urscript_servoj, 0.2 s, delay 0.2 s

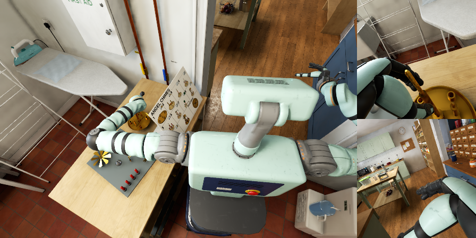R joints -3 85 20 138 -157 64 -64, 436 -323 1301, 71 60 -37, 65 -76 3, 81, tips 13 -10 103, 18 89 104, 3 90 105. L joints 1 84 -20 109 63 -89 159, 378 550 998, 36 -5 -93, 2 -100 6, 32, tips 13 -17 104, 20 -61 106, 5 -62 105. Torso joints 375. Base. Camera -234 143 1871, 54 11 -83, 11 -99 -6
servoj([-0.0565, 1.4805, 0.3549, 2.4137, -2.7355, 1.1220, -1.1098]) # right
rq_move(0) # right
set_thumb([0.013, -0.010, 0.103]) # right
set_index([0.018, 0.089, 0.104]) # right
set_middle([0.003, 0.090, 0.105]) # right
servoj([0.0108, 1.4701, -0.3490, 1.9089, 1.1009, -1.5503, 2.7787]) # left
rq_move(154) # left
set_thumb([0.013, -0.017, 0.104]) # left
set_index([0.020, -0.061, 0.106]) # left
set_middle([0.005, -0.062, 0.105]) # left
set_torso([0.375])
set_base([0.000, 0.000, 0.0000])

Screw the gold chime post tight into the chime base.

servoj([-0.0556, 1.4821, 0.3562, 2.4133, -2.7336, 1.1231, -1.1100]) # right
servoj([-0.0033, 1.3321, -0.4094, 1.8266, 0.8898, -1.4527, 2.8334]) # left
set_index([0.020, -0.062, 0.106]) # left
